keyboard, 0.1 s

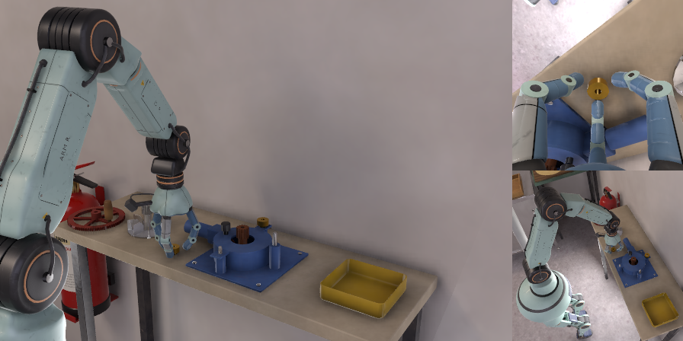R -188 587 1179, 0 100 0, 14 0 99, 42, tips 0 -29 147, 25 14 146, -25 15 146. Base. Camera 606, 0 32 95, 100 0 0

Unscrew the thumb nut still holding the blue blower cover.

> r8
